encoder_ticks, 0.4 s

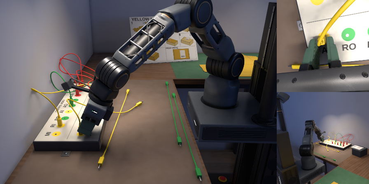R joints -41 40 81 -26 40 56, 551 354 59, 46 3 -89, 3 -100 -1, 18. Torso joints 437. Base. Camera 373 971 442, 4 -92 -40, -100 -4 0
1585,2502,2971,1755,2501,2685,18,437,0,0,2048

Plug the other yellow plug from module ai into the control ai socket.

1576,2457,2995,1761,2523,2683,28,437,0,0,2048
